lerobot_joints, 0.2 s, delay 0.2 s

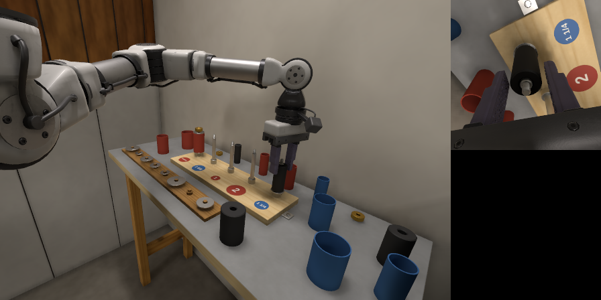R joints -18 102 90 105 79 88 39, 641 -283 105, 0 1 -100, -81 59 0, 41. Torso joints 587. Base. Camera 137 -335 327, 86 36 -35, 40 -92 4
{"j1.pos": -17.6, "j2.pos": 101.7, "j3.pos": 89.9, "j4.pos": 104.9, "j5.pos": 79.0, "j6.pos": 87.6, "j7.pos": 39.0, "grip.pos": 37, "t1.pos": 586.9, "forward.pos": 0.0, "left.pos": 0.0, "turn_left.pos": 0.0}

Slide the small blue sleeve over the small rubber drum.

{"j1.pos": -10.8, "j2.pos": 103.3, "j3.pos": 87.6, "j4.pos": 104.8, "j5.pos": 76.8, "j6.pos": 89.3, "j7.pos": 41.0, "grip.pos": 46, "t1.pos": 586.9, "forward.pos": 0.0, "left.pos": 0.0, "turn_left.pos": 0.0}
